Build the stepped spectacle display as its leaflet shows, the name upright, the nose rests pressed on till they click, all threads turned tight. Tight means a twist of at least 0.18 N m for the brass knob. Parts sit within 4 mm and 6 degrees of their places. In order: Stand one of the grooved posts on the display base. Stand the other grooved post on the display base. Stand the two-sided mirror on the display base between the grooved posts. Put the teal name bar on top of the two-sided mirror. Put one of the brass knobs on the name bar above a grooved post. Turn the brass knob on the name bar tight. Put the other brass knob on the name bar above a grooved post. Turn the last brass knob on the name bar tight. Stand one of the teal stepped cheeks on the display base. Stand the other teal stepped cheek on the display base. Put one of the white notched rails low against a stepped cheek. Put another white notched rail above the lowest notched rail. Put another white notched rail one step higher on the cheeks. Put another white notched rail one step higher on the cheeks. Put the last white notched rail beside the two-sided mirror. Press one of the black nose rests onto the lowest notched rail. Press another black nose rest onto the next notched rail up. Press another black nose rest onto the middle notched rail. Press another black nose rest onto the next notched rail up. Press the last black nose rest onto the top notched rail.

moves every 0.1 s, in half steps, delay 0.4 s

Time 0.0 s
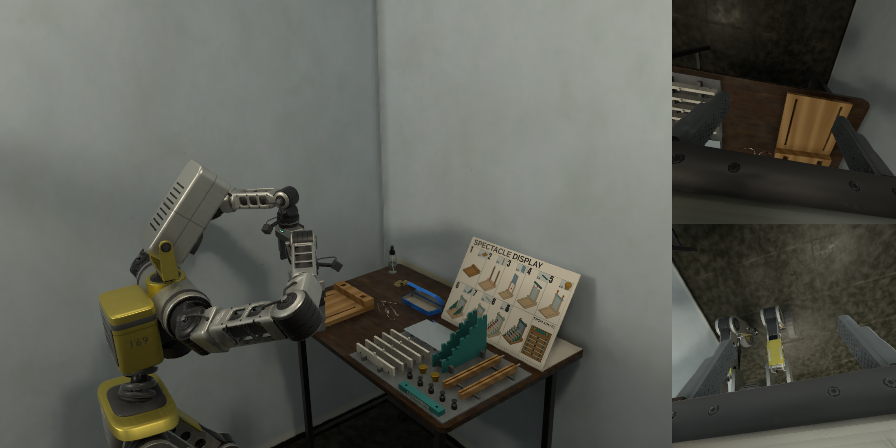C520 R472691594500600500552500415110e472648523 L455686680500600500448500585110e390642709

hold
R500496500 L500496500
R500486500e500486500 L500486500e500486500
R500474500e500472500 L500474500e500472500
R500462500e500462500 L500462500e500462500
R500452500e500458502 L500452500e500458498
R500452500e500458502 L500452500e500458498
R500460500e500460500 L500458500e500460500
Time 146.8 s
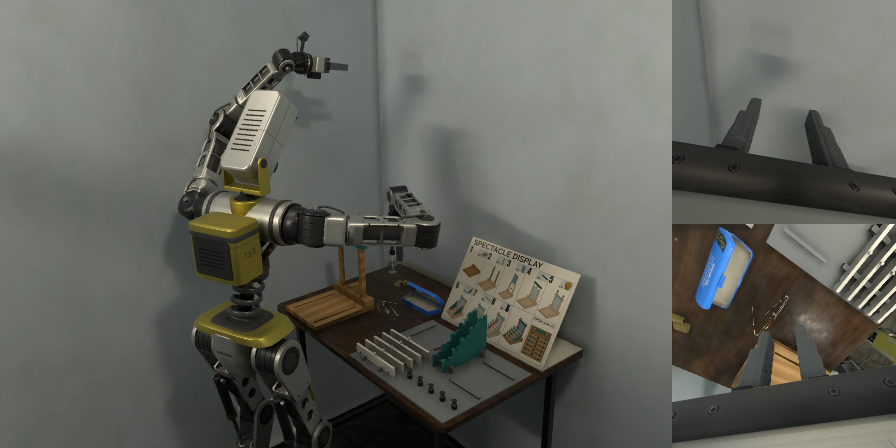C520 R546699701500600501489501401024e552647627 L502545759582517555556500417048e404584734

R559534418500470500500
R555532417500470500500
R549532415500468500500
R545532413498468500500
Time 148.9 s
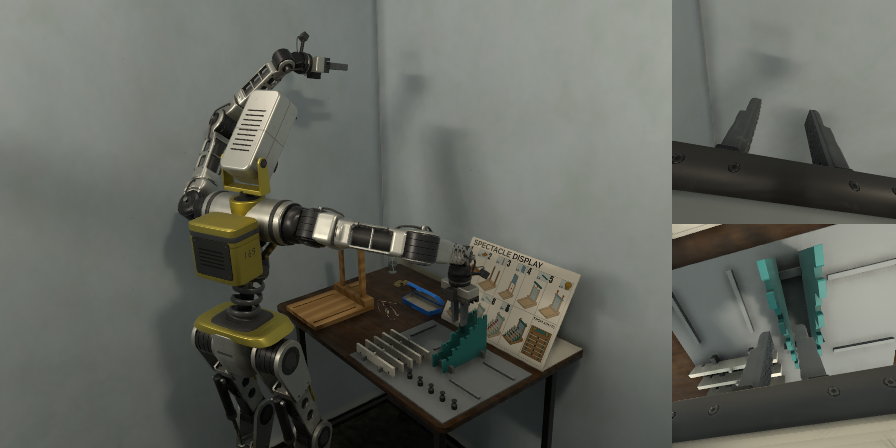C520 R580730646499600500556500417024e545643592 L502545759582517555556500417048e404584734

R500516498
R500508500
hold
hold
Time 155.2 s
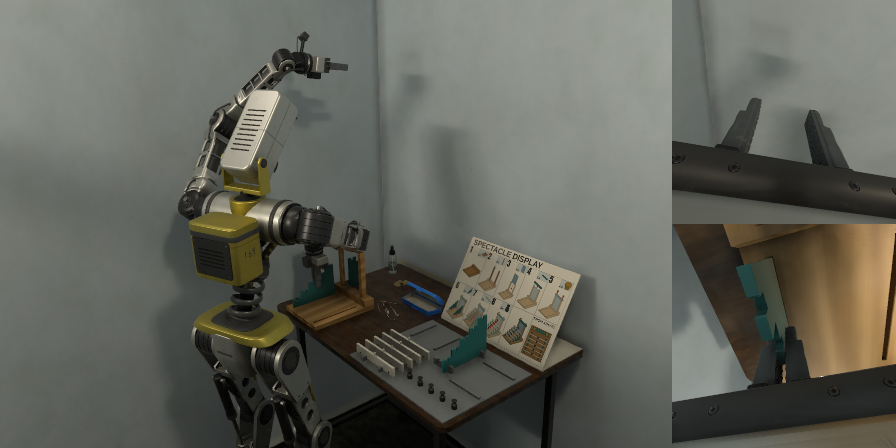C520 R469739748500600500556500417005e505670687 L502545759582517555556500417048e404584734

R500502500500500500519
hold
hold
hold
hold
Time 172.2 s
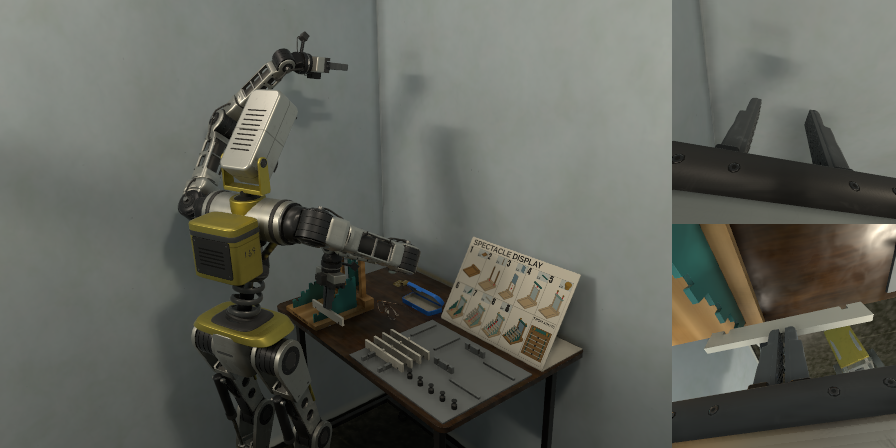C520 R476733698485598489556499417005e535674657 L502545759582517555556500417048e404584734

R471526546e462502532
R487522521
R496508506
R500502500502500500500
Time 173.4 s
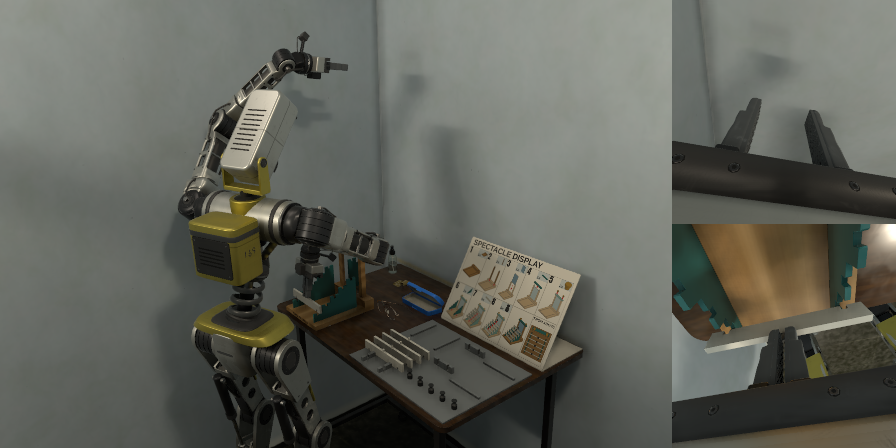C520 R461736721486598490556500417005e519676674 L502545759582517555556500417048e404584734

R500508500
R500510500
R500510500
R500508500
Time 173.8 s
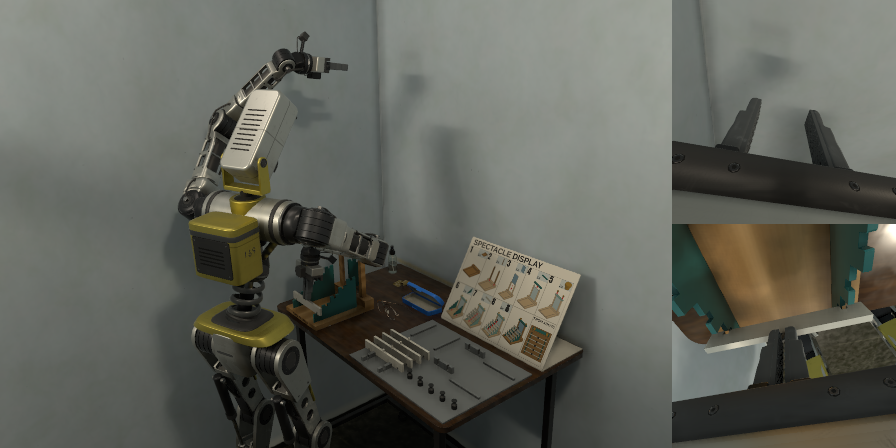C520 R461738721486598490556500417005e518677674 L502545759582517555556500417048e404584734

R500508500
R500510500
hold
hold
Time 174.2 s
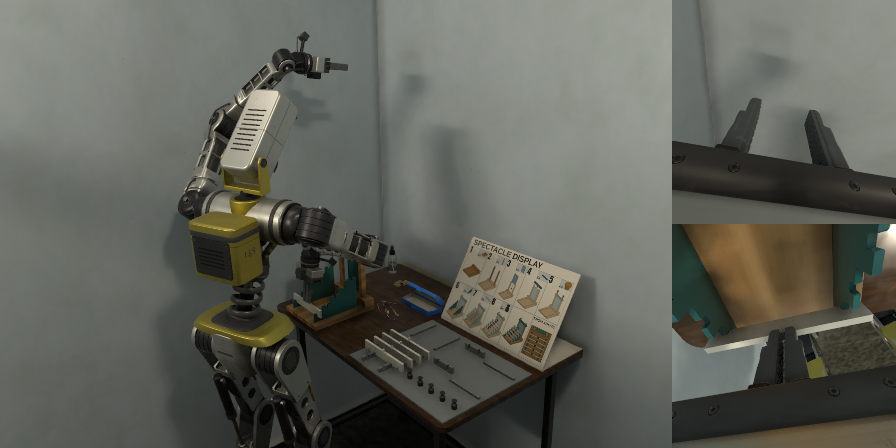C520 R461740721486598490556500417005e518678674 L502545759582517555556500417048e404584734

R500502500498500500515
hold
hold
hold
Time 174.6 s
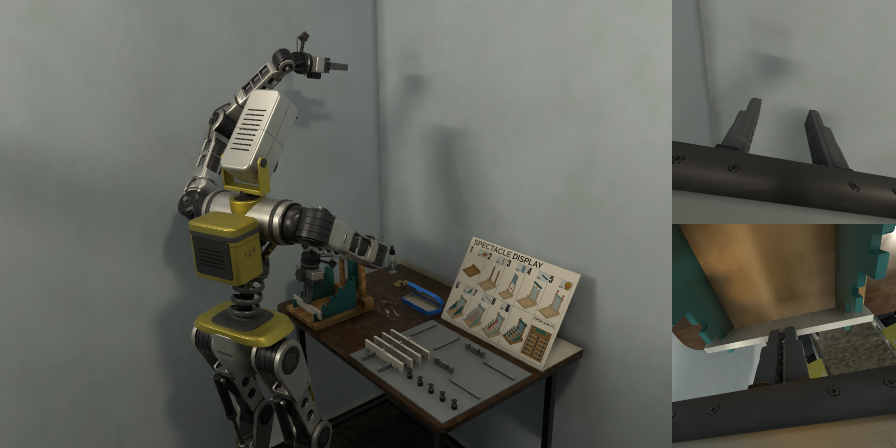C520 R461741721486598490556500417005e517678674 L502545759582517555556500417048e404584734

hold
hold
R500480500
R504458494
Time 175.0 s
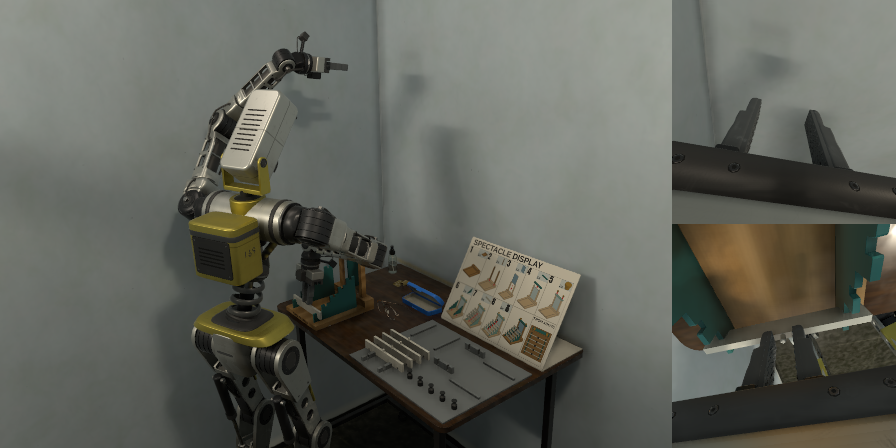C520 R461741721485598490556500417019e517678674 L502545759582517555556500417048e404584734

R526460468502500500500
R550474439502500498500
R565490422502500498500e570488434
R567500420502500498500
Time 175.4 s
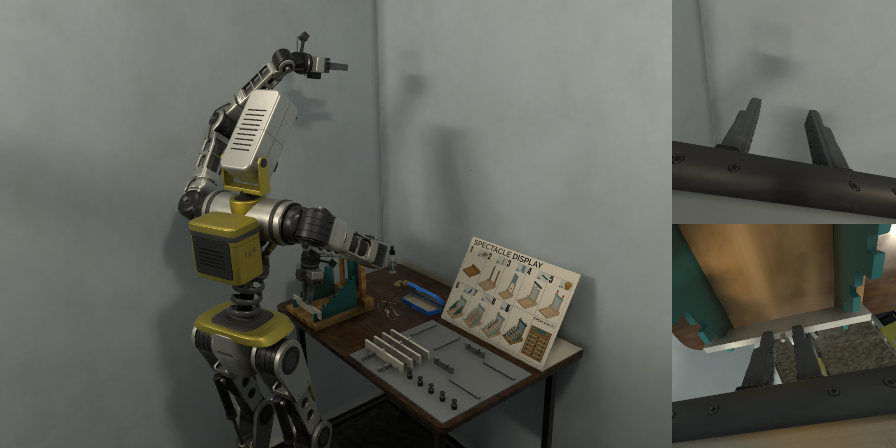C520 R461738720485598490556500417020e519677674 L502545759582517555556500417048e404584734

R567506420
R565506418500500498500
R565504420500500496500
R567506420500500496500
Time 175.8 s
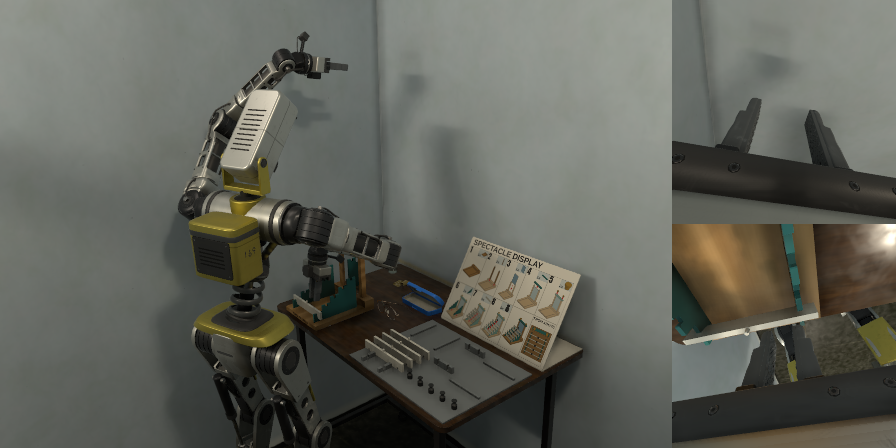C520 R474734705487599492556501417020e533674660 L503545759582517555556500417048e404584734

R567506420e538464404
R565504418502500498500
R565504420
R565506420500500498500
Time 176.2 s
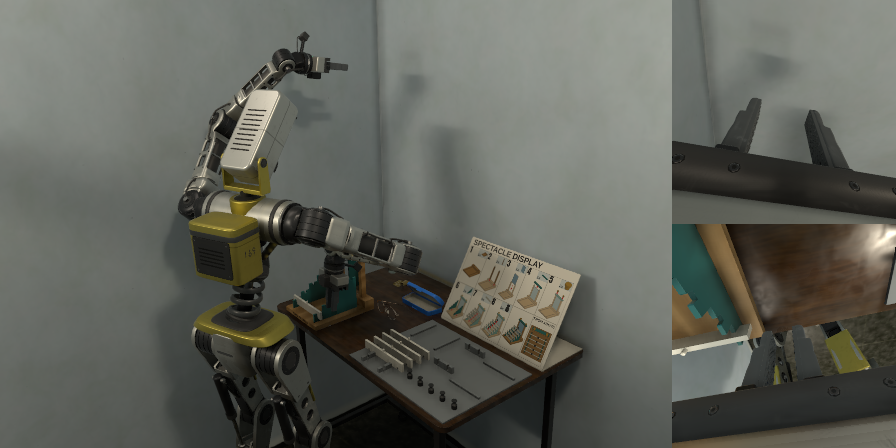C520 R486735689489599493556500417020e544671639 L502545759582517555556500417048e404584734

R567506420500500496500
R567504420502500496500
R567504420
R563508422502500498500
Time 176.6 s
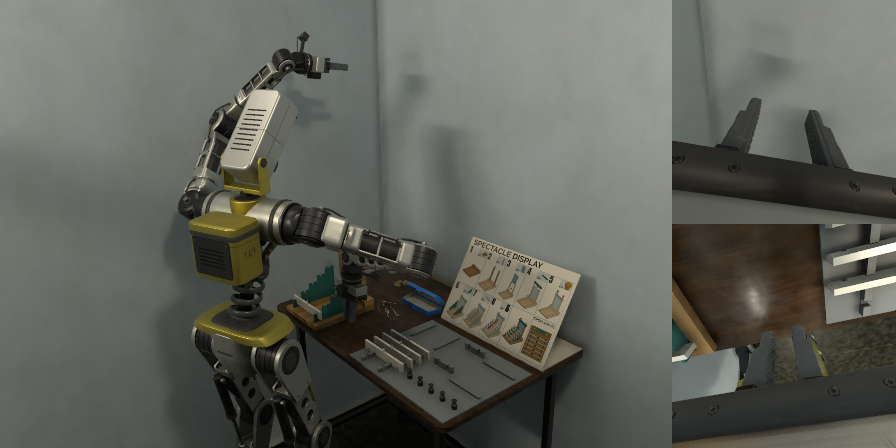C520 R501736671490599494556501417020e549661616 L502545759582517555556500417048e404584734

R550520439
R536530458500500498500
R519522477
R508508494
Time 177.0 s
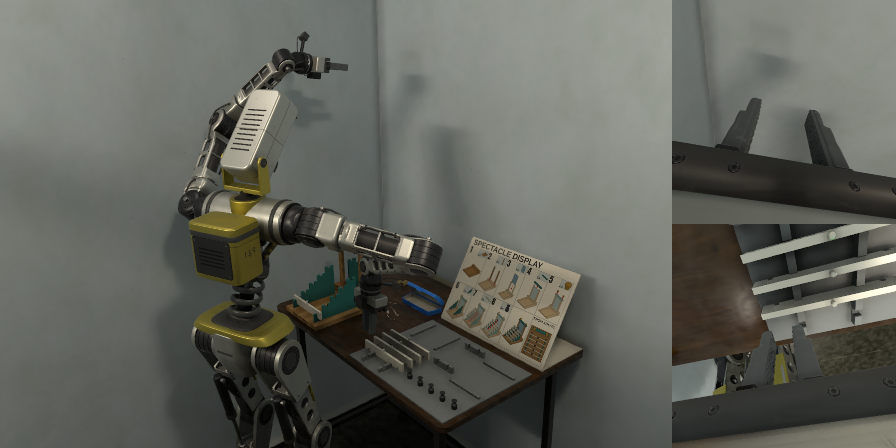C520 R516737653492600495556501417020e546647595 L502545759582517555556500417048e404584734

hold
hold
hold
hold
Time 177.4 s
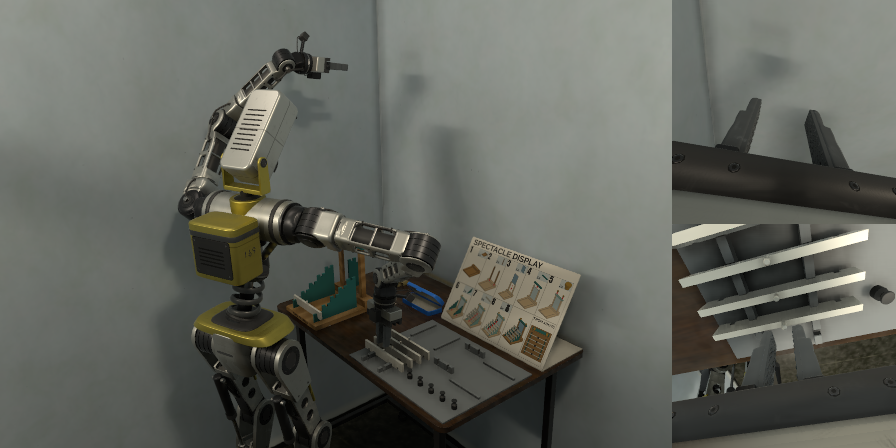C520 R522741645493600496556500417020e544645591 L503545759582517555556500417048e404584734

R498518500
R498534502
R500526500
R500512500
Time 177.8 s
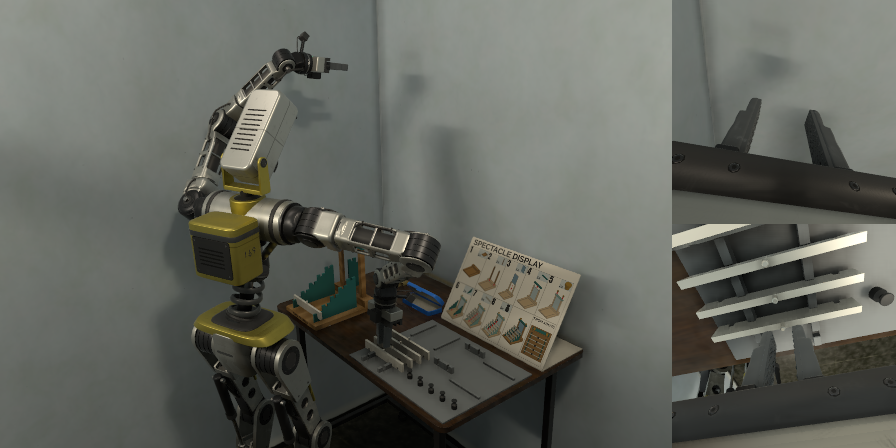C520 R522742645493600496556500417020e545645591 L502545759582517555556500417048e404584734

hold
hold
R500500500500500500480
hold
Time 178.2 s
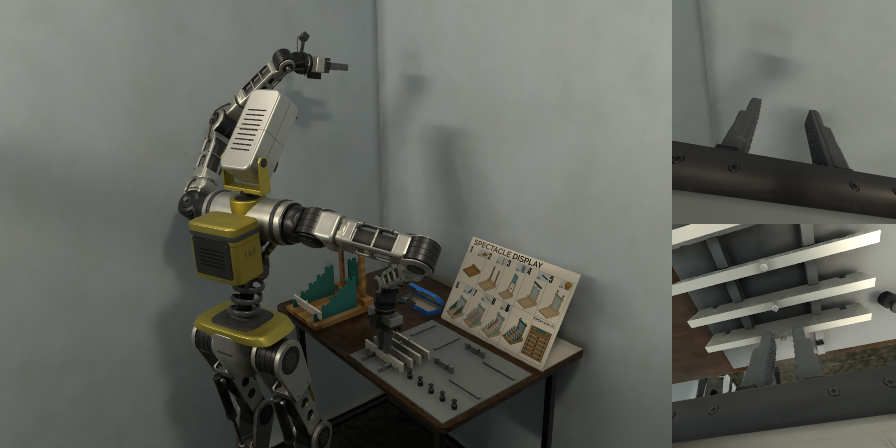C520 R522747645493600496556500417020e545648593 L502545759582517555556500417048e404583734

hold
hold
hold
hold
R500480500
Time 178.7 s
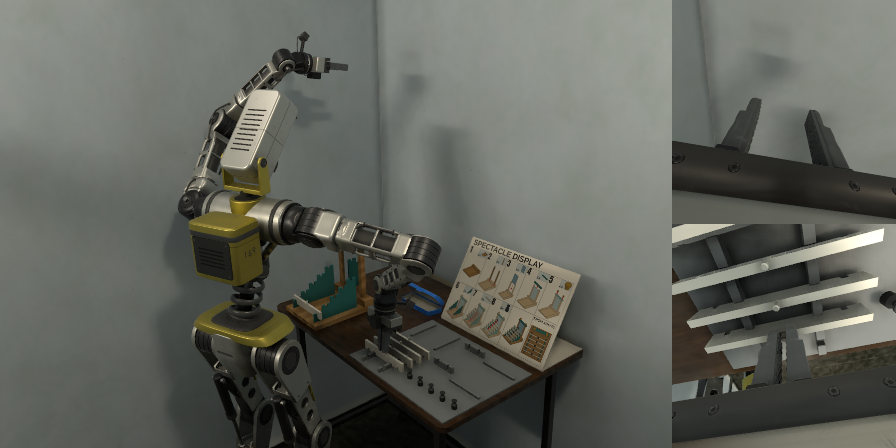C520 R522747645493600496556500417005e545648593 L502545759582517555556500417048e404584734

R498458504
R481450525
R465452550
R452462569
R447476579e521544583
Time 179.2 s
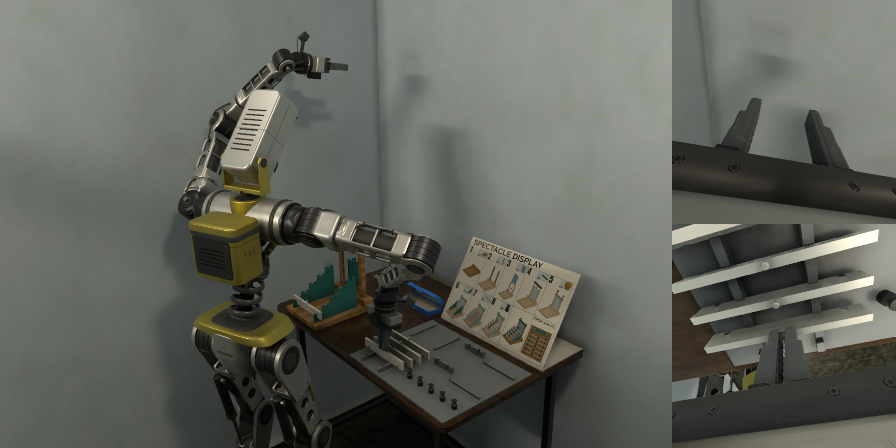C520 R522742645493600496556500417005e545646592 L503545759582517555556500417048e404584734

R445482583e518548595
R445482583
R443484582
R443484582
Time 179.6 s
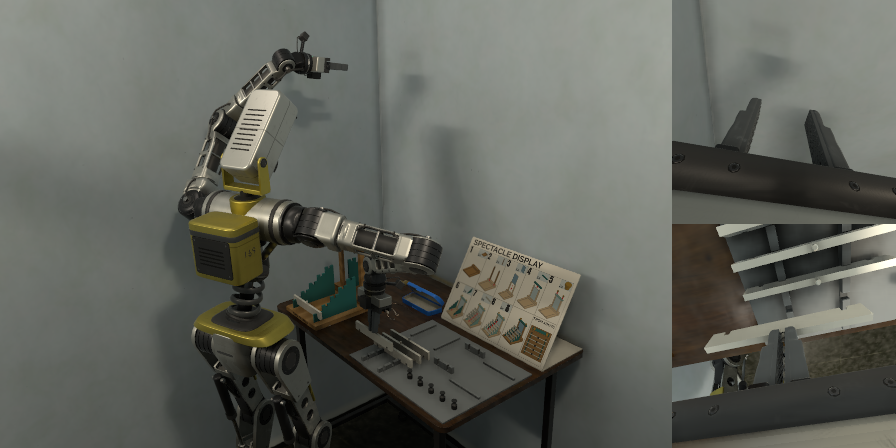C520 R512734659493600495556500417005e548652603 L502545759582517555556500417048e404584734

R445484581
R443484582
R443482584
R445482581e466510598
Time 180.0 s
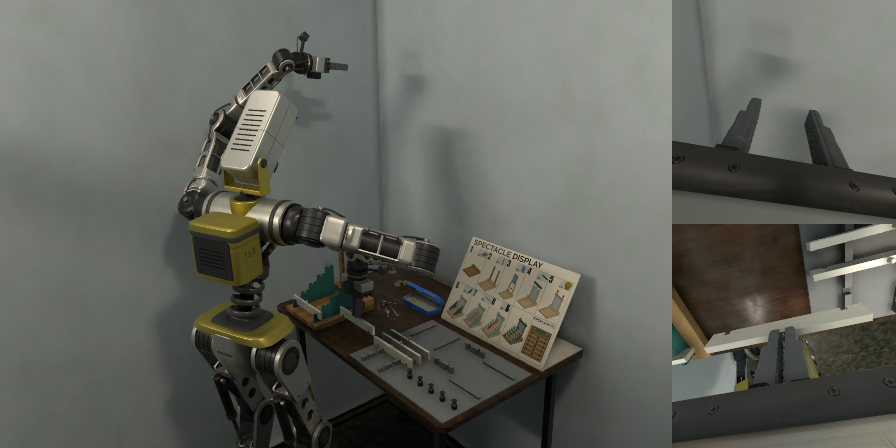C520 R500730678493600495556500417005e549663625 L502545759582517555556500417048e404584734

R445482581
R445484581
R443484582502500500500
R445484581
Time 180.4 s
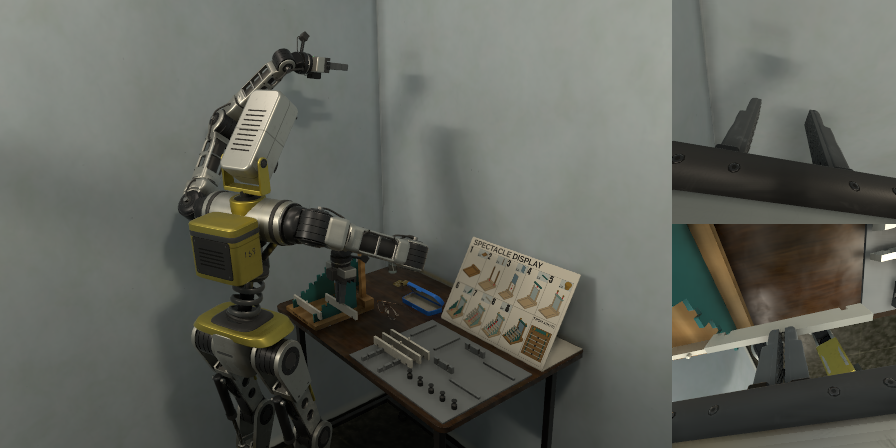C520 R488727696493600495556500417005e542668648 L503545759582517555556500417048e404584734

R447490579
R452500571
R469526546
R485546521e479512511
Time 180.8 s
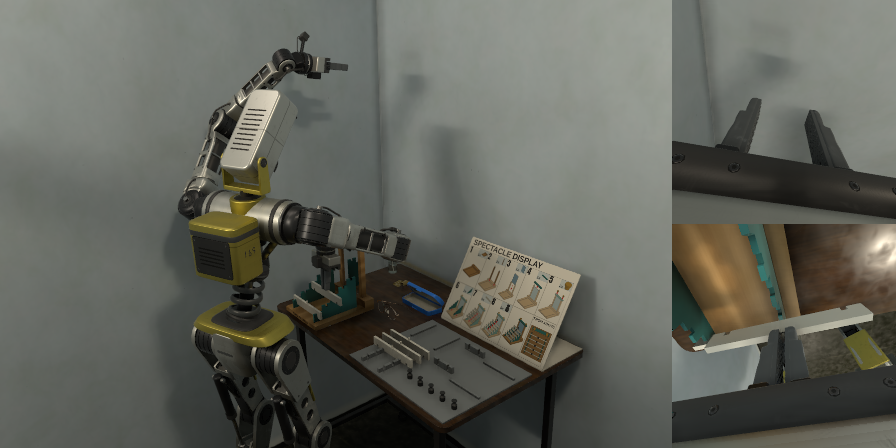C520 R475723715494600495556500417005e531669667 L502545759582517555556500417048e404583734

R496536506
hold
hold
hold
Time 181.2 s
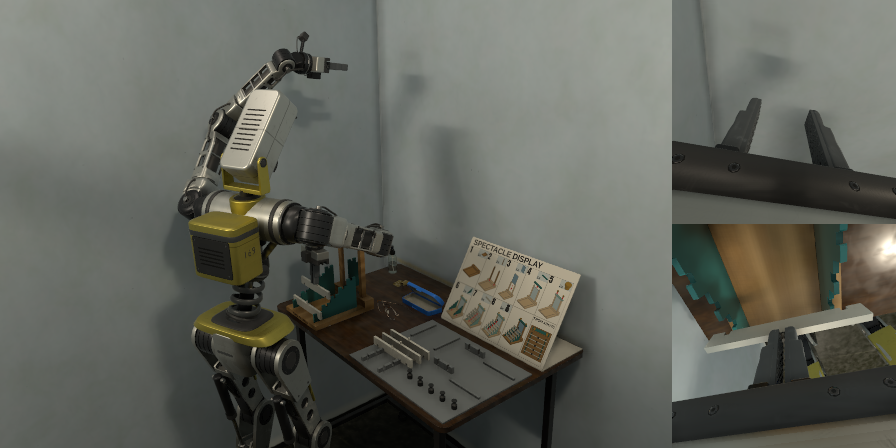C520 R468728725494600495556500417005e522670676 L502545759582517555556500417048e404584734

R500502498
R500504498
R500506500
R500506500
R500506500
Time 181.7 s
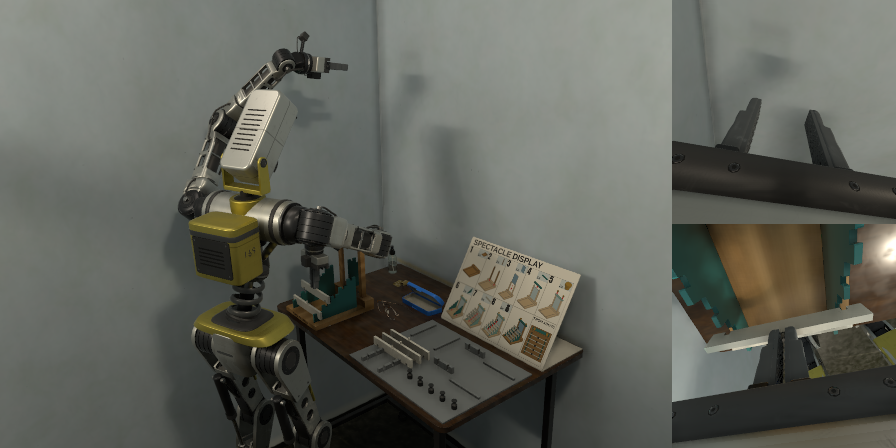C520 R468730726493600496556500417005e521671676 L502545759582517555556500417048e404584734

R500508500
R500510500
R500510500
R500510500
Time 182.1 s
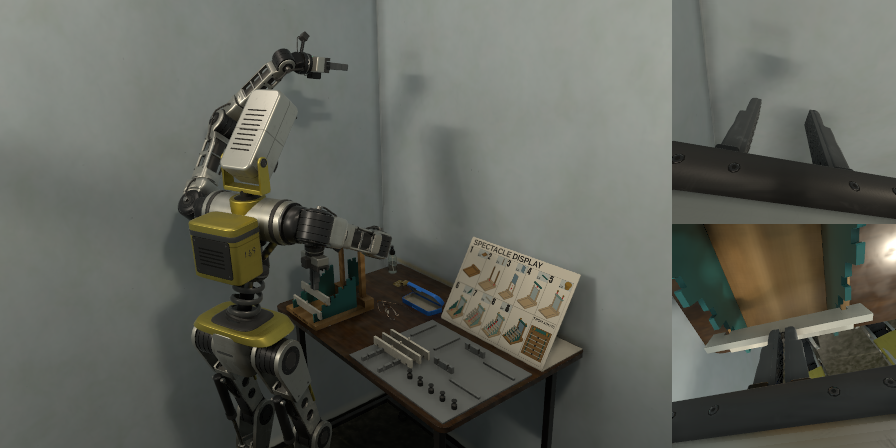C520 R468731726494600496556500417005e521671676 L502545759582517555556500417048e404584734

R500510500498500500500
R500510500
R500508500
R500508500
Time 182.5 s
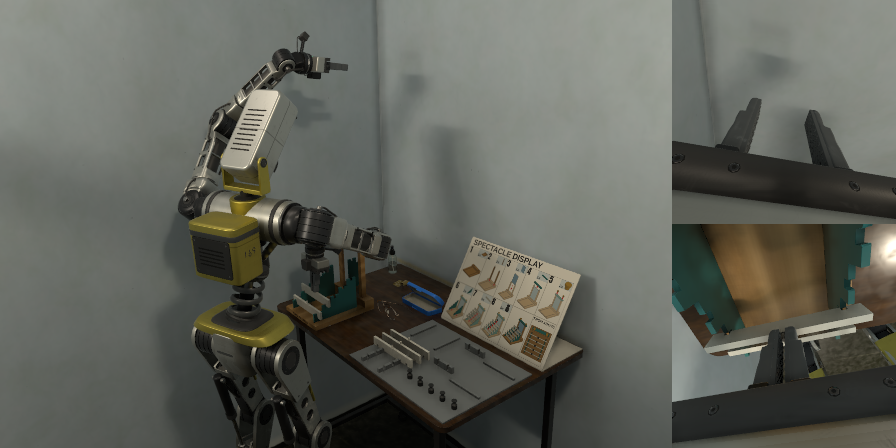C520 R468733726493600496556500417005e521672675 L502545759582517555556500417048e404584734

R500510500
R500508500
hold
hold
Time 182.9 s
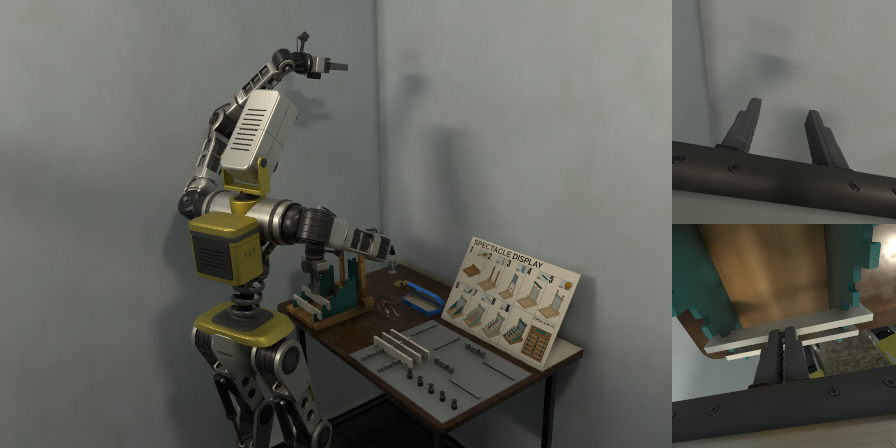C520 R468735726493600495556499417005e520673675 L502545759582517555556500417048e404584734

R500500500
hold
hold
hold
R500500500500500500515
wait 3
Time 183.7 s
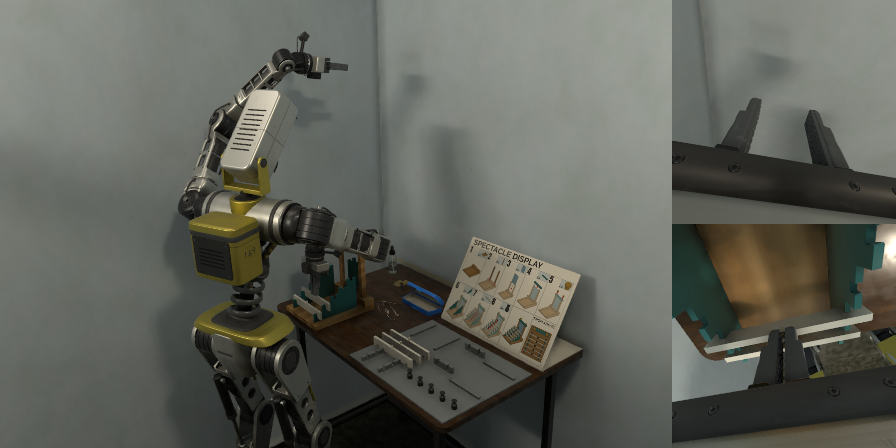C520 R468736726493600495556500417005e520674675 L502545759582517555556500417048e404584734

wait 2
R500478500
R506458494
R530462464502500500500
R554478433502500498500
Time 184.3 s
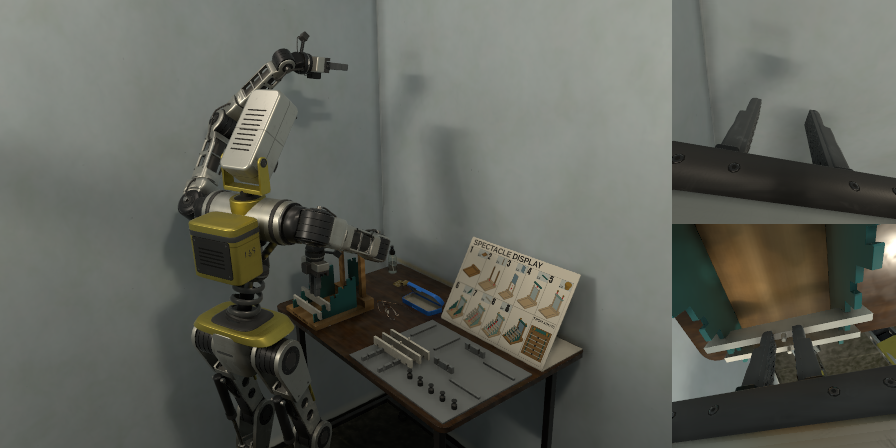C520 R468736726493600495556500417020e520674675 L502545759582517555556500417048e404584734

R567492418
R569504416500500498500e567490418
R569508416e561484412
R569506416500500498500
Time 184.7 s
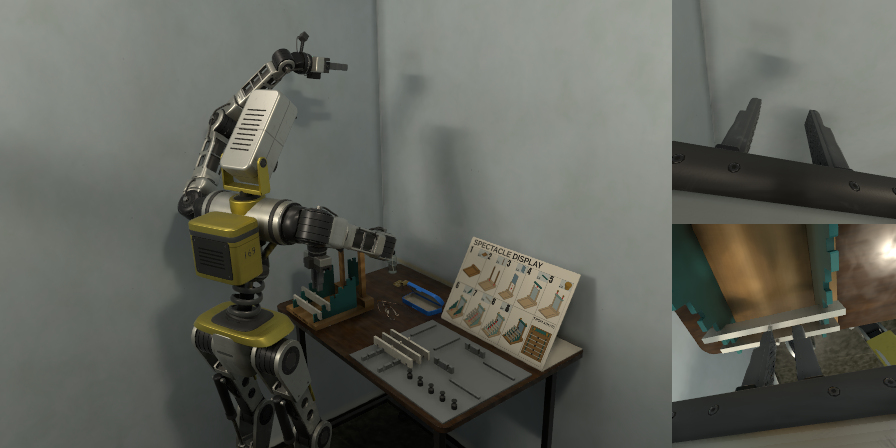C520 R474729718494600496556500417020e528671669 L502545759582517555556500417048e404584734

R569506414500500498500
R569508416502500498500
R569508416
R569506416500500498500
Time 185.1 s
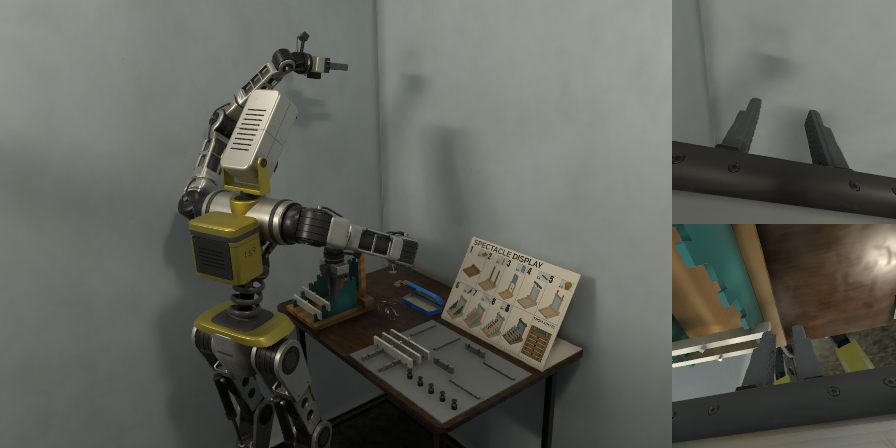C520 R489729699496600497556500417020e542668649 L502545759582517555556500417048e404583734

R569506416500500496500
R569506416
R569506416500500498500
R569508416502500498500
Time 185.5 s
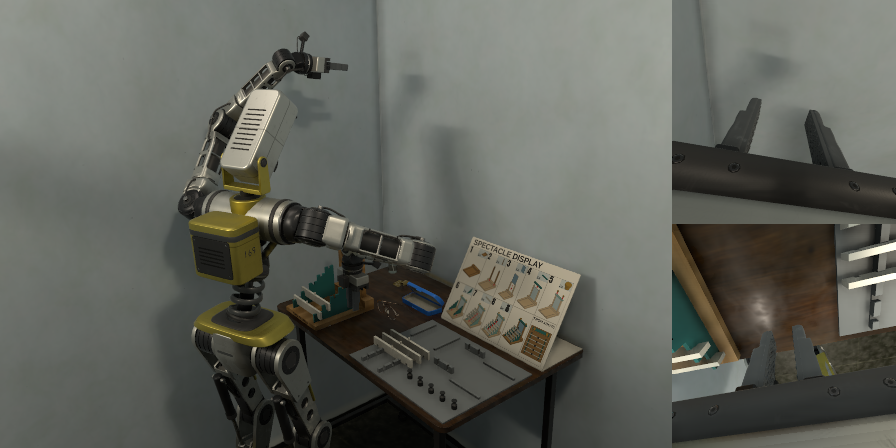C520 R507731678497600499556500417020e549662624 L503545759582517555556500417048e404583734

R567512420
R560518428500500498500
R541538449500500498500
R523554475
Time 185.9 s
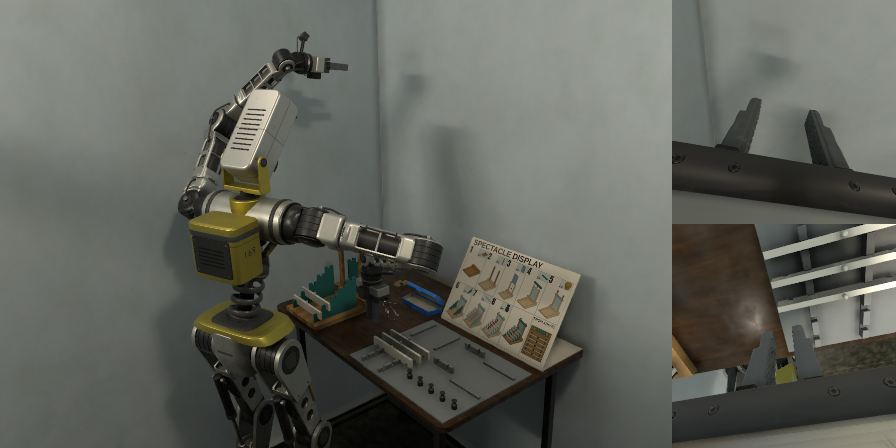C520 R522733659499600500556501417020e548650600 L502545759582517555556500417048e404583734

R508538492500500498500
R502512498
hold
hold
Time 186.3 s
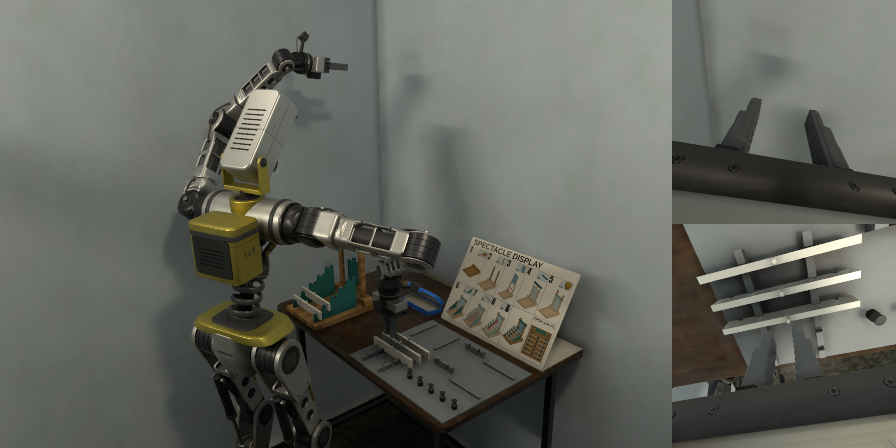C520 R529740650499600500556500417020e545645592 L502545759582517555556500417048e404583734

R500516502
R498532502
R498526500
R500512500
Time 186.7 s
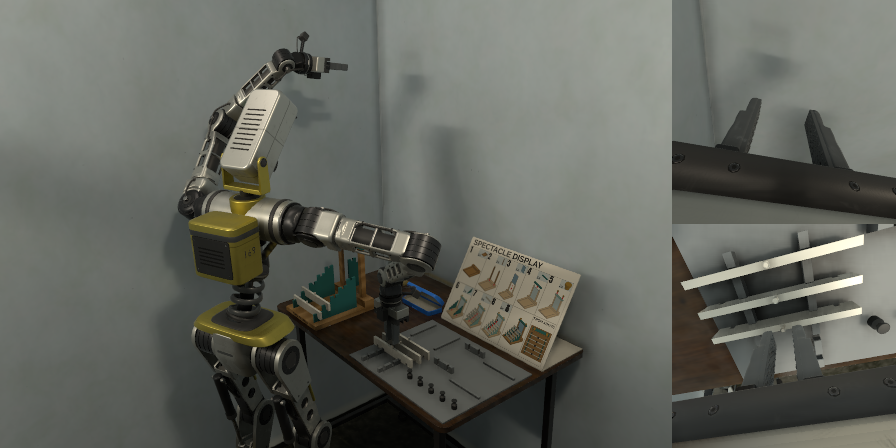C520 R529742649500600500556500417020e545645592 L502545759582517555556500417048e404583734

hold
hold
R500500500500500500480
hold
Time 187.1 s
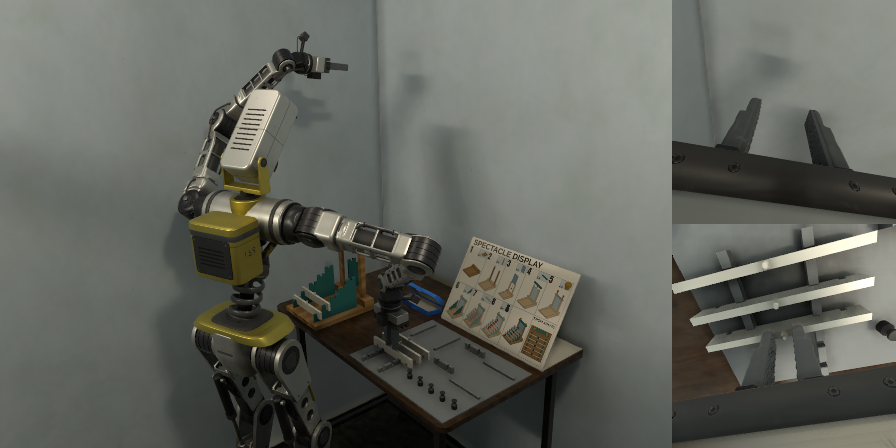C520 R529747650500600500556500417020e546648594 L502545759582517555556500417048e404583734

hold
hold
hold
hold
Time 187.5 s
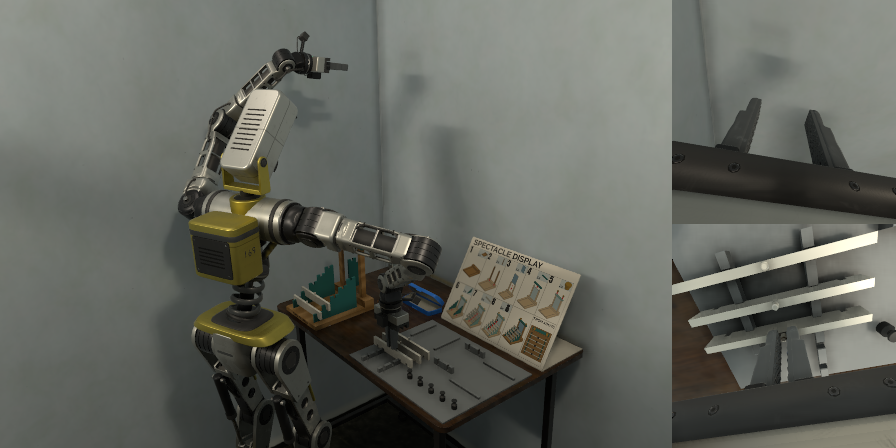C520 R529747650500600500556500417005e546648594 L502545759582517555556500417048e404583734

R500478500
R498454502
R489436517
R478426533
R461440556
R448460575e524532571
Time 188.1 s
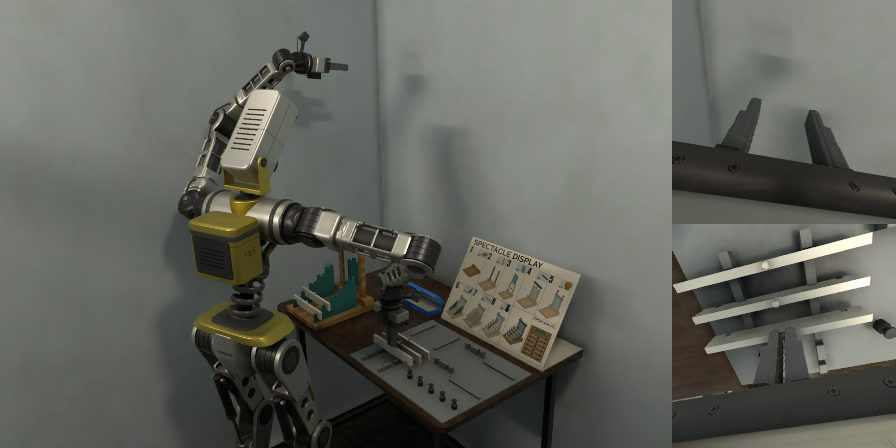C520 R529742650500600500556500417005e545646592 L503545759582517555556500417048e404583734

R445474583e524544593
R445480585e516548599
R441484584e508546606
R441482586
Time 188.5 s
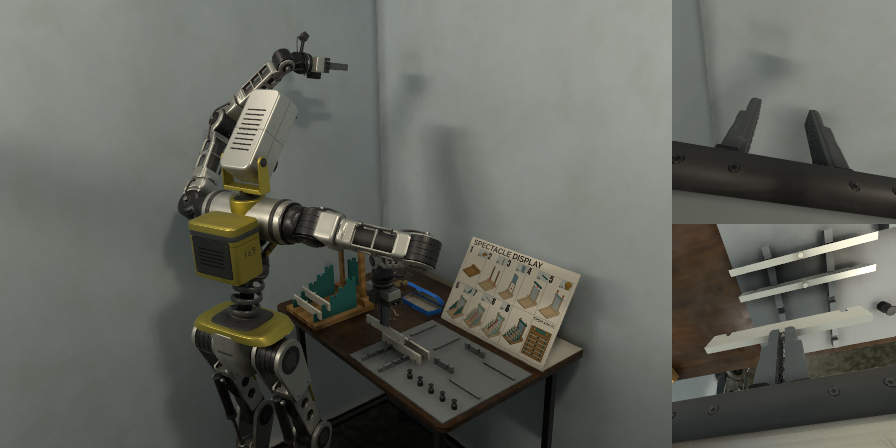C520 R521729661500600500556500417005e548648600 L502545759582517555556500417048e404583734

R441482588
R443484586
R443484586
R441482586
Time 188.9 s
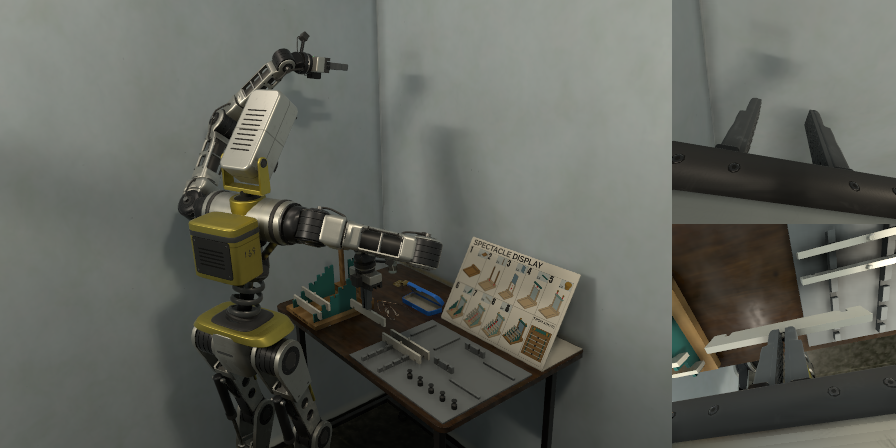C520 R507724683500600500556499417005e550658623 L503545759582517555556500417048e404584734

R441482586e462506600
R441484586e456500597
R443484586
R443484584
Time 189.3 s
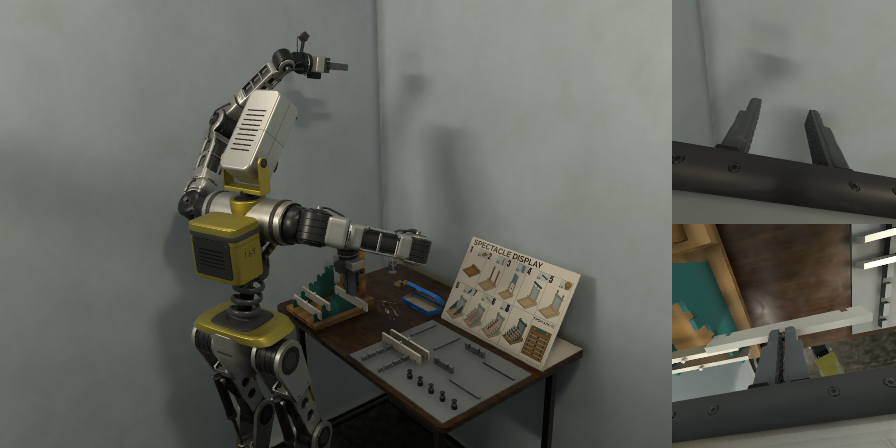C520 R496721700501600500556499417005e545664647 L503545759582517555556500417048e404584734

R445488581
R450500575
R467526552504500500500
R485548525
